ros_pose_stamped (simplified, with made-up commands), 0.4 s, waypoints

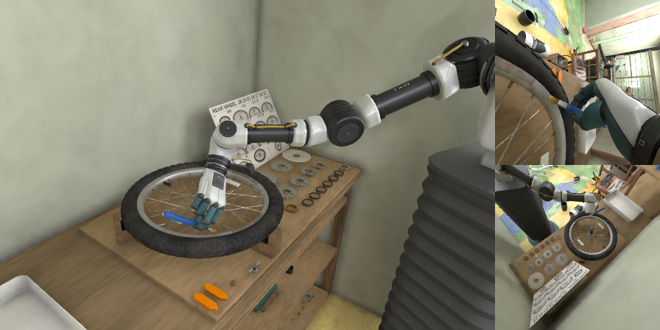R 653 -371 931, 54 -9 -84, 17 99 1, 8, tips 14 35 124, 23 58 125, 6 59 125, -10 43 56, -22 42 51. Base. Camera 918 328 1477, -44 -77 -45, -88 48 4
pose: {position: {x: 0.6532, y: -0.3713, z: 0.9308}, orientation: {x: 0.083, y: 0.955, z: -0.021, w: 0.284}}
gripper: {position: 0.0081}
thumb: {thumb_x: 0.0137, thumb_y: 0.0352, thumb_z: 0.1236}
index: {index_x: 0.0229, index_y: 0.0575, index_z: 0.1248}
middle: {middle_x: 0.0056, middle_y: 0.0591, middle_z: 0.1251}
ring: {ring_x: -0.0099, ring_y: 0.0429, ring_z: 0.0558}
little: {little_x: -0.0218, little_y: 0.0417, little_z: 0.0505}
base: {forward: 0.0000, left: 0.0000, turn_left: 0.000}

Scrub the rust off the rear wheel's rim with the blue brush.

pose: {position: {x: 0.6578, y: -0.3739, z: 0.9345}, orientation: {x: 0.094, y: 0.953, z: -0.025, w: 0.285}}
gripper: {position: 0.0000}
thumb: {thumb_x: 0.0184, thumb_y: 0.0612, thumb_z: 0.1120}
index: {index_x: 0.0211, index_y: 0.0429, index_z: 0.1190}
middle: {middle_x: 0.0062, middle_y: 0.0478, middle_z: 0.1198}
ring: {ring_x: -0.0100, ring_y: 0.0431, ring_z: 0.0555}
little: {little_x: -0.0210, little_y: 0.0409, little_z: 0.0511}
base: {forward: -0.0001, left: 0.0000, turn_left: 0.000}
